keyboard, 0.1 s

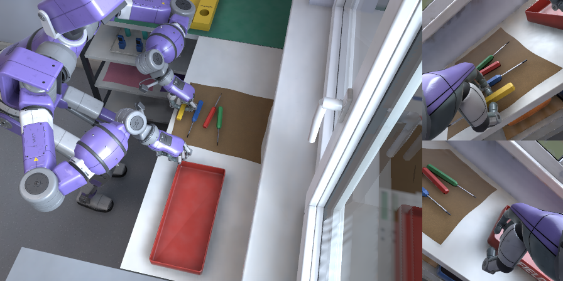R -110 1166 700, 0 100 0, 99 0 -13, 18, tips 17 24 106, 17 71 108, 6 44 74, -10 40 66. L -89 1200 913, 0 100 0, -97 0 25, 5, tips 18 -32 107, 18 -60 108, 7 -44 64, -10 -43 57. Camera 1970, 1 84 55, 100 -1 0

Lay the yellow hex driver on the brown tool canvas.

R> f1 w5 q4 x1 L> d6 f3 s1 x5
